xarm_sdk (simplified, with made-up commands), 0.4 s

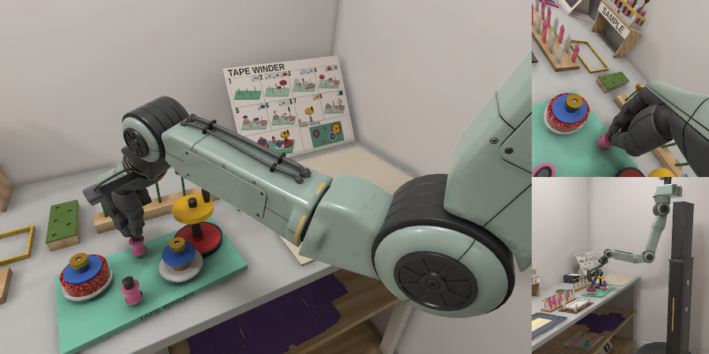R 465 425 91, 1 1 -100, 78 63 2, 0, tips 19 47 148, 30 59 149, 7 64 149, -14 49 75. Base. Camera -12 271 483, 82 -18 -54, -21 -98 0
arm.set_servo_cartesian([465.0, 424.8, 90.9, 179.1, 0.0, 129.1])
arm.set_gripper_position(0)
arm.move_thumb(18.5, 47.2, 148.1)
arm.move_index(30.3, 59.0, 149.2)
arm.move_middle(7.4, 63.8, 148.7)
arm.move_ring(-13.5, 48.8, 74.8)
base.move(0.0, 0.0, 0.0)

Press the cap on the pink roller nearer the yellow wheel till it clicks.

arm.set_servo_cartesian([464.7, 424.5, 94.0, 179.7, 0.0, 129.1])
arm.set_gripper_position(2)
arm.move_thumb(20.6, 58.9, 145.3)
arm.move_index(29.2, 55.3, 148.3)
arm.move_middle(7.4, 60.1, 147.9)
arm.move_ring(-13.5, 49.8, 73.8)
base.move(-0.1, 0.0, 0.0)
